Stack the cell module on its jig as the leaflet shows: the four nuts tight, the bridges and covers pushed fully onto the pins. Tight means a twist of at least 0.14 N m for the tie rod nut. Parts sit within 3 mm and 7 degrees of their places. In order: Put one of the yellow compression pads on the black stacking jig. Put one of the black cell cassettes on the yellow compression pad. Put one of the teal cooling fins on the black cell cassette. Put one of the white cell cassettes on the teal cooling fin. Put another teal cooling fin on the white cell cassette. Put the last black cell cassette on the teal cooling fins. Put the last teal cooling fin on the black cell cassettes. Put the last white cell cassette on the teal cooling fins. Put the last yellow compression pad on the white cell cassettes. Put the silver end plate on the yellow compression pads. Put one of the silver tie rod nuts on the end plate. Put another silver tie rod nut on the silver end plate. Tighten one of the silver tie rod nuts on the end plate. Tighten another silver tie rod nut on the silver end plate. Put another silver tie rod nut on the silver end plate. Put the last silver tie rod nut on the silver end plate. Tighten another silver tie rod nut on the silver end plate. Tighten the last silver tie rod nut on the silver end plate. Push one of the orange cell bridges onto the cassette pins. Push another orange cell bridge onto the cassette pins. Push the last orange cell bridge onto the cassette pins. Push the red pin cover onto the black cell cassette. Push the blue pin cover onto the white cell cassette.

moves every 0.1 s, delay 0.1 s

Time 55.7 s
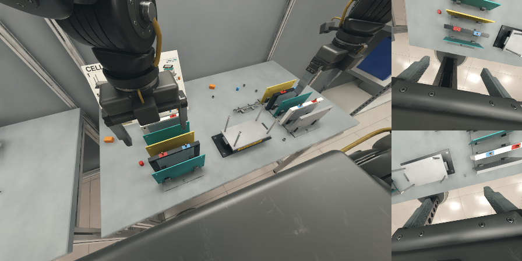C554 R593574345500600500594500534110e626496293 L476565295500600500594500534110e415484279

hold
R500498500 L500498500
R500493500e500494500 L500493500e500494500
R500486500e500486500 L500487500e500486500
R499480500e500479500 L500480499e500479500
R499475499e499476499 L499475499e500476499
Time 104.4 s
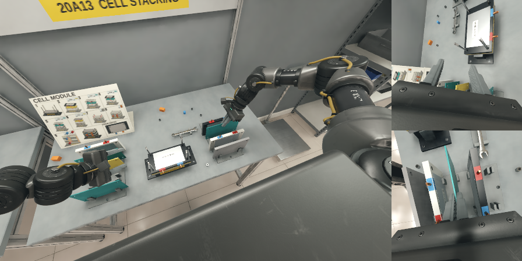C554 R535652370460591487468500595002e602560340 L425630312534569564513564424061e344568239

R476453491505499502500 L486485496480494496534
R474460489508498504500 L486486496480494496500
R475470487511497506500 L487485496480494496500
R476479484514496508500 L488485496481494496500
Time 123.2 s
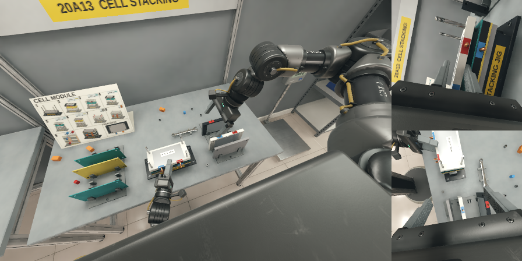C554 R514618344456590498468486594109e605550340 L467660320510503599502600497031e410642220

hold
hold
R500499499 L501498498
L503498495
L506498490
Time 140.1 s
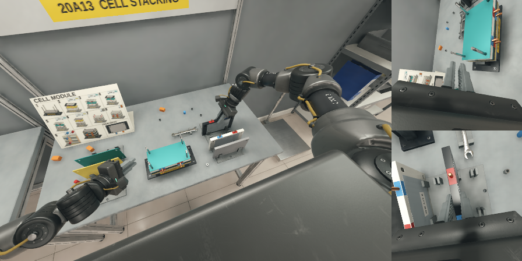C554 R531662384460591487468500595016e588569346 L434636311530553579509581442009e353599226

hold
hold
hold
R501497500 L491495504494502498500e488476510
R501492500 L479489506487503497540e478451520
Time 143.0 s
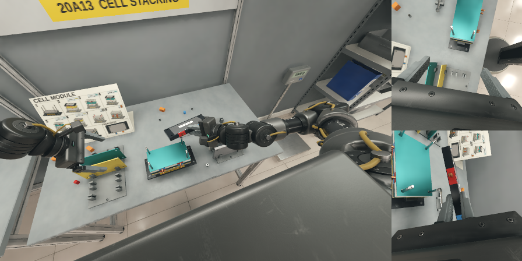C554 R490624340426546550476413543016e607595324 L414618310536590526532514406110e346553249

R471509476515505509500
R470511474517505509500
R468511473519506509500e458552430
R468514472519506510500e461537441
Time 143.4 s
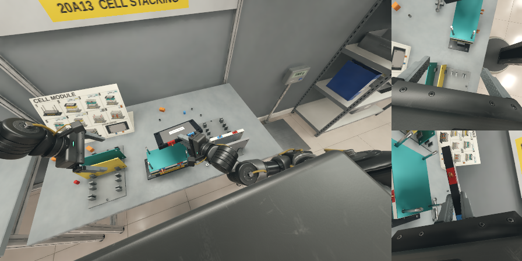C554 R479628332426528561486405527016e592629297 L414618310536590526532514406110e345553249

R470518473518506509500e465526453
R475521476516505507500
R483518482513503505500
R490515489508501503500
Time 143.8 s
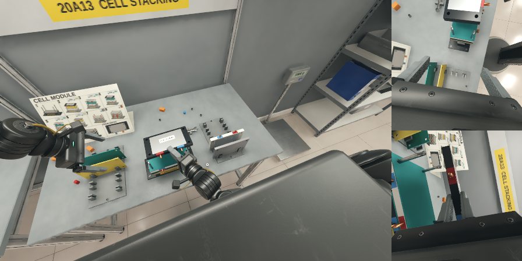C554 R468636322430505571498400505016e578640277 L414618310536590526532514406110e346553249

R495510495
R499505499502500501500
hold
hold
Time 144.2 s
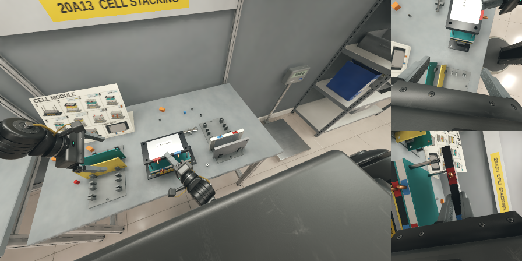C554 R465641320431499572500400499016e575642274 L414618310536590526532514406110e346553249

hold
hold
R500498499
L500499498
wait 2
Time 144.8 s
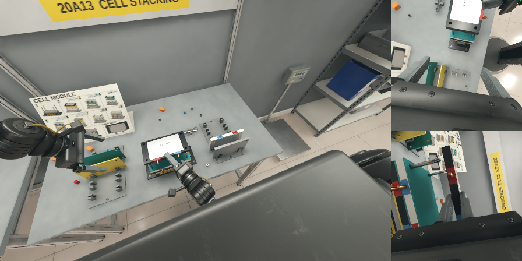C554 R465641320431499572500400499016e575642274 L414618309536590526532514406110e346553249

L500500499
hold
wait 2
R500499500
R500501500
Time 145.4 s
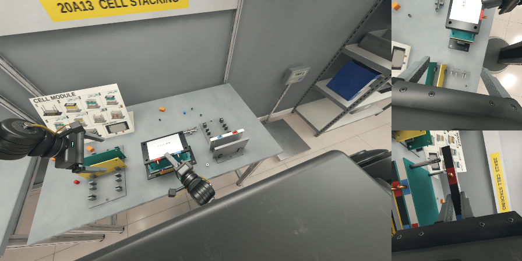C554 R465641320431499572500400499016e575642274 L414618309536590526532514406110e345553248

R501502499
R501503499
R501503499
R500503500
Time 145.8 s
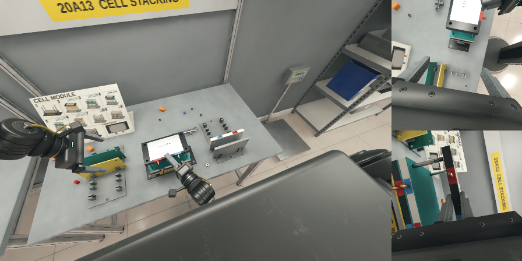C554 R466642320431499572500400499016e575642274 L414618309536589526532514406110e345553248

R500503500502501501500
R500503500
R500502499
R500501500
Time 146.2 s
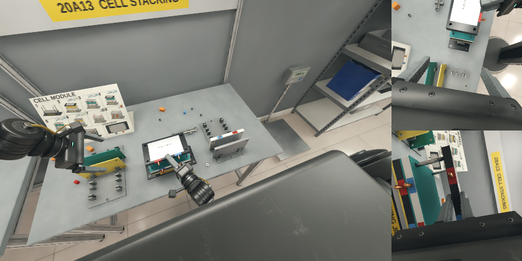C554 R465644320432498573501400498016e574642273 L414618309536590526532514406110e345553248

hold
hold
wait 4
R501497500
hold
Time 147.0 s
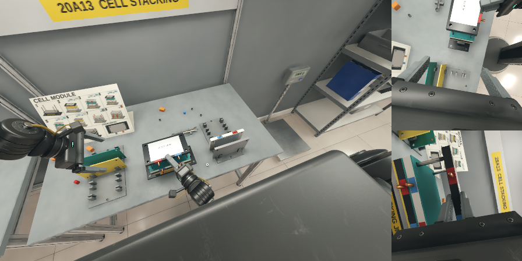C554 R465645320431498573500400498016e574642273 L414618309536589526532514406110e345553248

hold
hold
R500502500 L496503503499500500460
R500507500 L490507507499500500460
R500515500500500500500 L479514515498500499460
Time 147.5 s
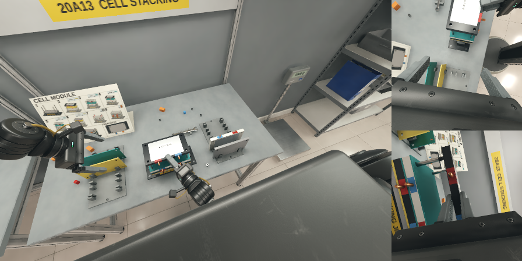C554 R466645320432498573500400498016e574642273 L413618310536590526532514406110e345553249

R500521500499500500500 L471520521497500499460
R500521500499500499500 L464525526496500499460
R500516500499500499500 L462527527495500499460
R501509500499500500500 L461528528495500498462e508504519
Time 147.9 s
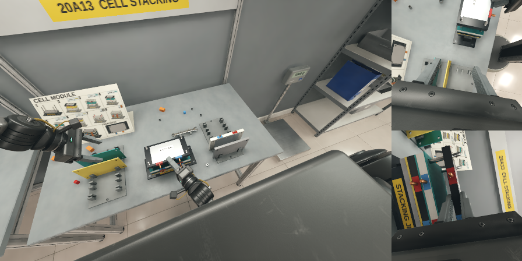C554 R466653320431500573500400500016e574642272 L403625317538590522532509406063e346556250

R501505500499500500515e499500501 L462527527496500498500e510504522
R501502500500500500507 L463528524497500499500
L465529519497500500500
R501500498 L470532510
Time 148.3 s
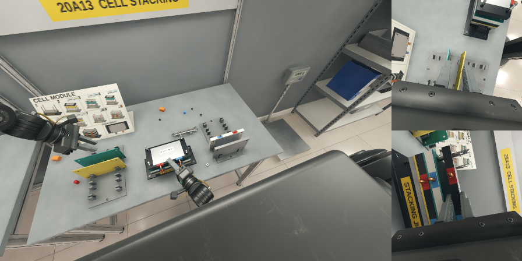C554 R466655320431503573499400503021e574642272 L388636328540590516532502405025e350558258

R503498495 L476531503499499500500
R506498490 L483525498
R510498485 L491516496
R513498481 L496507497
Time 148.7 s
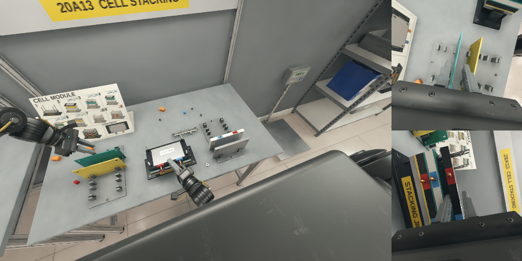C554 R467656319431503573498400503023e575642271 L378649330541590514532500405025e354563262

R513497479 L499502497500500501500
R510497482 L501499499
R507500488
R503500496
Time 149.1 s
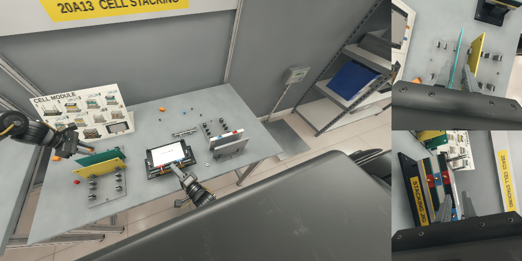C554 R470655312431502573499400502023e578642267 L376650330540590514532500405025e354565263

hold
hold
hold
hold
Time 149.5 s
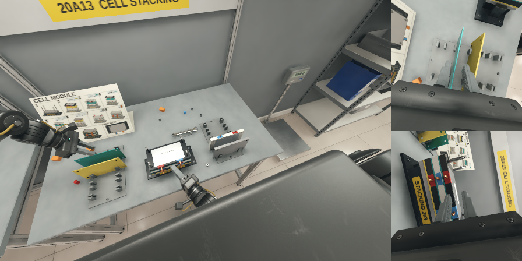C554 R471655311431502573499400502023e579642265 L377651330540590514532500405025e354565263

hold
hold
R500501500
R500501500
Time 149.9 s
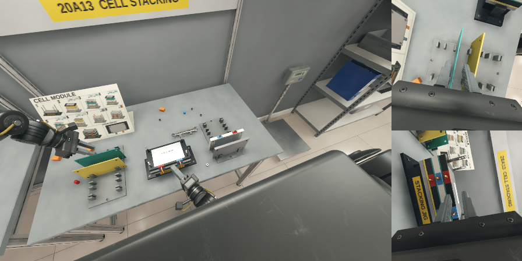C554 R471655311431502573499400502023e579642266 L377650330540590514532500405025e354565263

hold
hold
R505496501498499499500 L500504500
R512490503495498498500 L500508500
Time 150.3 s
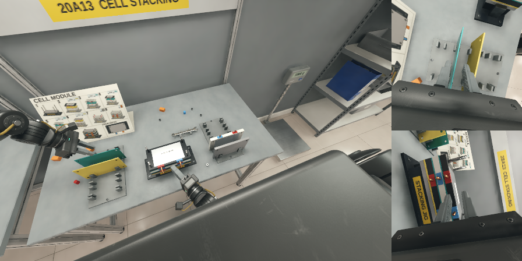C554 R471655311431502573499400502023e579642266 L377650330540590514532500405025e354565263

R523483507491497497500 L501516500
R531477511487495495500e540482526 L501521501500500500488
R533476518485494494500e542477537 L501523501
R530477524483494492500e538473545 L501521500
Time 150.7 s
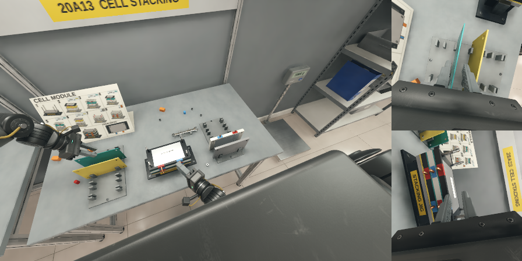C554 R479650313429513569495401513023e590638271 L377656330540590514532500405025e355568264

R525481528483494492500e533468552 L500514500
R522482528482494491500e531459562 L499509500500500500487
R520484527483495491500e529448569
R520485526484495492500e527433574 L500502500
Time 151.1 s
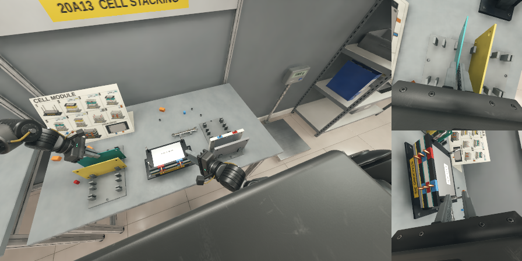C554 R489641322426536557483408535023e604625290 L377662330540590514532500405003e357571265

R519487525485496492500e524422571
R519487525485496492500e519417563
R518489522486497492500e513427547
R514495514490498494500e507452527
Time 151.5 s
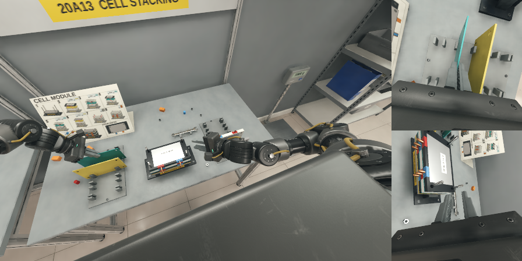C554 R497635332428553544472419551023e613599316 L376662330540590514532500405002e356571265

Re502480511
hold
R499501500
R499500501500499500540
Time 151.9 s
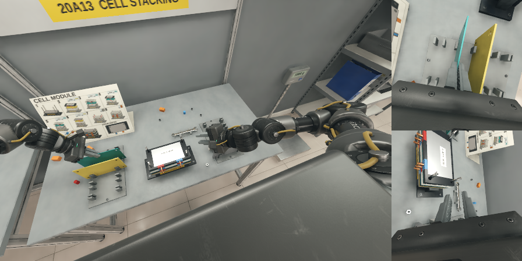C554 R501634336430560539467425557023e615587323 L376662331540590514532500405002e357571266

R502496504496499498540 L500499500
R509490511489500495540 L500494500
R514486514484502492540 L500483500
R516486512481504491540 L500471501
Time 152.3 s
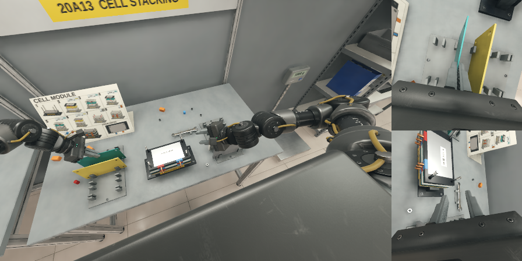C554 R502632337431564534465429561044e614581327 L377661330540590514532500405002e356571265

R515486507481506490540 L504462501
R515485506481506490537 L509456503502500501500
R514484506482506490500 L517453505503500501500
R513484506482507490500 L523452506505501501500e491477492
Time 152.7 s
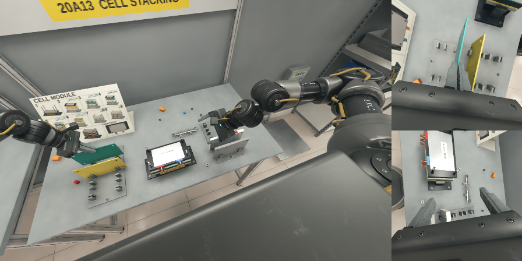C554 R508626341441578521463450578101e610564335 L378648331540591514532501405002e354564263

R512485505482506491500e491472509 L528460505508502501500
R512485505482506491500 L529469500512503502500
R510487503485505493500 L531478495516504503500
R506490501490503495500 L531486490518504504500
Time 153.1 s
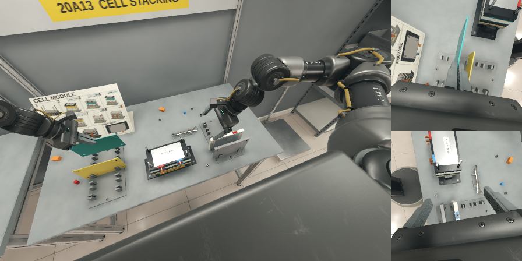C554 R513620343452587506466475591110e607554338 L388633332538590523530512405002e350557257

R503494500495502497500 L531489488519505504500
L532490488519505504500
R501500500 L532490489519505504500
L532490489520505504500
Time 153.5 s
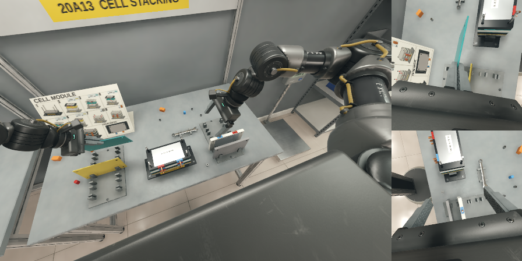C554 R514618344456590499468486594110e606551340 L400628329535583543523537410002e345560247

L532489488520506504500
L532489488520506504500
L533490488520505505500
L535493490520503505500
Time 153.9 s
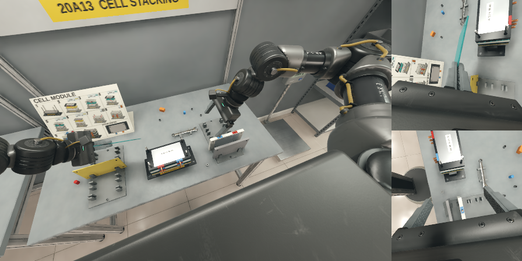C554 R514618344456590499468486594110e605551339 L413624324534571562514561422002e343565239

L538498493520501504500
L542504497520499504500
L542509499519497503500e528577490
L538510500517496503500e541589482
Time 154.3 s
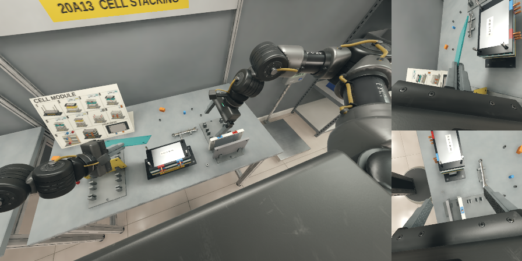C554 R514618344456590499468486594110e605551339 L428623321531554578508580441002e347581236

L535511500516496503500
L535511499516496503500
L537512500518495503500
L539513500519494504500
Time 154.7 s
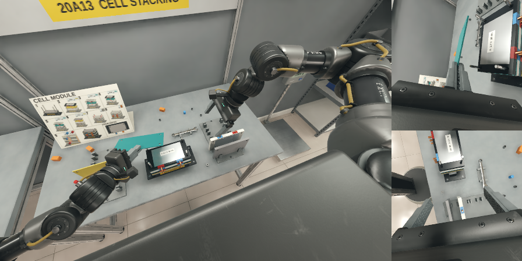C554 R514618344456590499468486594110e606550339 L442627321526537589507591460002e366615228

L541515500520493505500
L542518499520493505500
L540522499519493505500e563526485
L533523499515494504500e546516493
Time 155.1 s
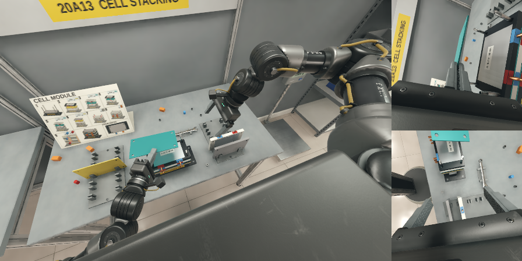C554 R514618344456590499468486594110e605551339 L457633321517515597504599484002e397638215

L523521499510496503500
L512516499506498502500
L505510499
L500504500
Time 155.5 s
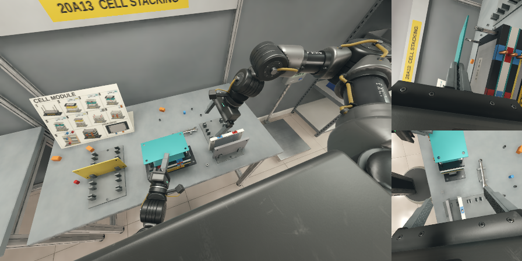C554 R514618344456590499468486594110e605551339 L467641320510500599500600500002e411642213

hold
hold
hold
hold
hold
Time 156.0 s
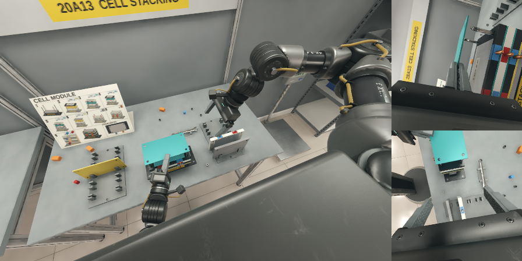C554 R514618344456590499468486594110e605551339 L467642320510500599500600500002e411642213

L500500500
L500501500
L500503500
L500504500500501500500
L500505500
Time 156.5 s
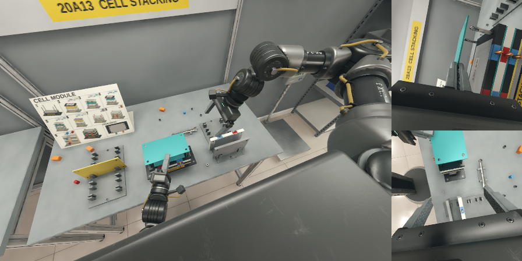C554 R514618344456590499468486594110e605551339 L467643320510500599500600500002e412642213

L500505500
L500505500
L500505499
L500504499
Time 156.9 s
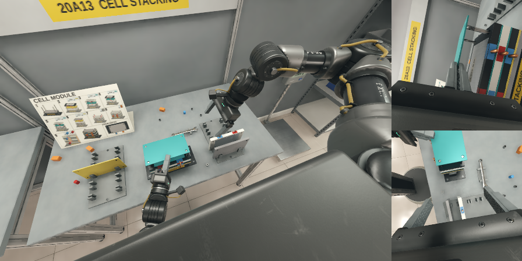C554 R514618344456590499468486594110e605551339 L467645320511500599500600500002e411642213

L500503500
hold
L500500500
hold
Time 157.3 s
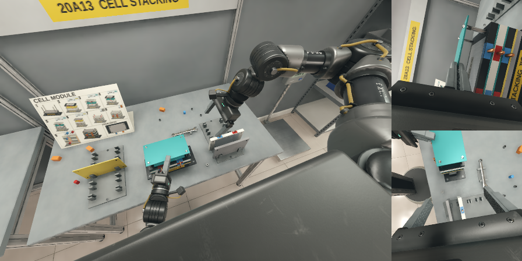C554 R514618344456590499468486594110e605551339 L467646320511500599500600500002e411642213

hold
R504504502499500500460 L500502500
R509510505498500499460 L500506500500500500500
R517520510496500499460 L500510500498500499500
R524528514495500498460 L500513500497500499500
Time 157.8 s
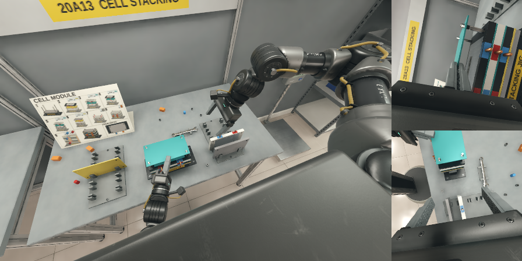C554 R517620345457590497468488594094e606551339 L467648320511500599500600500002e412642213

R531534517494500498460 L500513500497500499500
R533536518494500498465 L500511499497500499500
R533538518494500498500 L500507499
R530538516496500498500 L500504500498500499515
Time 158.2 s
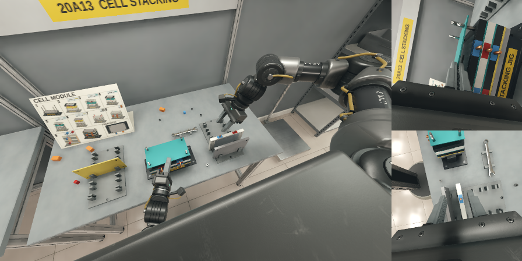C554 R528633352459591489467496594038e611557335 L467653320511505599502600495002e412642212

R526536513498500499500 L500501500499500500507
R521533509e504508496 L500500500500500500500
R515524505e502506498 L501499498
R510516503 L503500495
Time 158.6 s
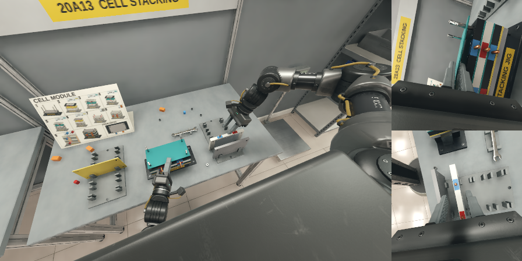C554 R538647356460591486467500594038e613562333 L467653320511506599502600494009e412642212

L506499491
R501502500 L509499487
R500500500500500500500 L511498484
L511499482
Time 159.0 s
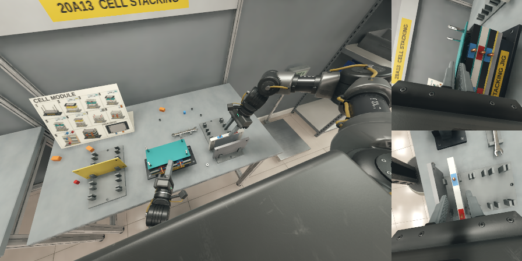C554 R540650357460591487467500595038e614563332 L470653317511506599502600494009e414643210

L508499484
L505499489
L502499495
hold
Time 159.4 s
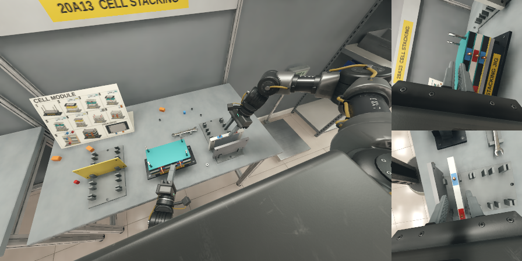C554 R540650357460591486467500594038e613563333 L472653311511506599502600494009e416643206

L500500500
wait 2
R500503499 L494497497499501500500
R500507500 L485494494497501499500
R500515500 L471488488494503498500e463490492
